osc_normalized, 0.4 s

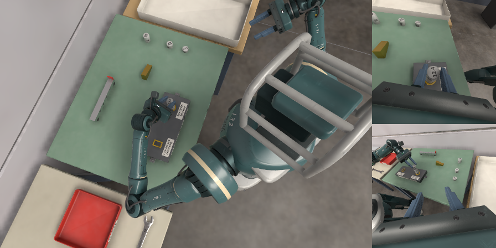R 339 -297 293, 39 74 -55, 89 -46 1, 54. L 381 118 124, 20 -73 -65, -96 -27 0, 31. Base. Camera 87 266 1027, 18 -15 -97, -64 -76 0

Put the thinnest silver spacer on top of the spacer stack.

[0.000, 0.000, 0.000, 0.000, 0.000, 0.000, 0.02, -0.012, -0.007, -0.038, 0.000, 0.000, 0.000, 0.62, 0.000, 0.000, 0.000]
